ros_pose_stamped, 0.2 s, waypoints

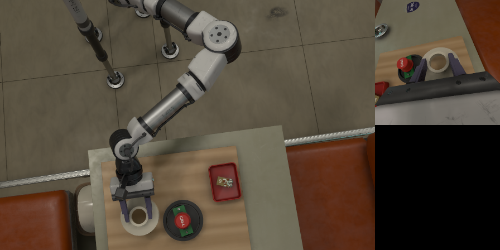R 834 -278 969, 76 -30 -58, -36 -93 1, 52. Camera 861 -134 2121, -15 8 -98, 49 87 0
pose: {position: {x: 0.8338, y: -0.2781, z: 0.9691}, orientation: {x: 0.874, y: -0.162, z: 0.449, w: 0.088}}
gripper: {position: 0.0522}

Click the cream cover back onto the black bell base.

pose: {position: {x: 0.8551, y: -0.2497, z: 1.0004}, orientation: {x: 0.878, y: -0.141, z: 0.450, w: 0.078}}
gripper: {position: 0.0413}
